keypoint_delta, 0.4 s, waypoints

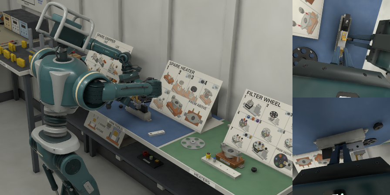R -66 1130 2343, 54 71 45, -63 0 77, 11. L -65 1076 2403, 22 94 -25, -77 1 -64, 11. Base. Camera 1193, 0 42 91, 100 -1 0

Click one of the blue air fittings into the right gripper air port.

R509502507492500510507500492 L500506499508500508491500494 B500500500
